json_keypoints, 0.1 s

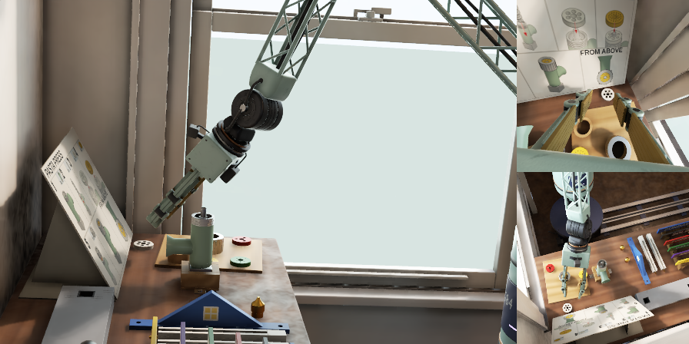R 892 -238 104, 56 -29 -78, -39 -92 6, 56. Camera 887 1665 674, -10 -97 -24, -99 9 7
{"arm": {"points": [824.6, -202.9, 197.2, 906.8, -203.0, 101.8, 876.9, -272.5, 106.3]}}

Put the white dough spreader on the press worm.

{"arm": {"points": [822.6, -202.4, 177.4, 914.7, -214.4, 92.6, 877.8, -280.5, 95.7]}}
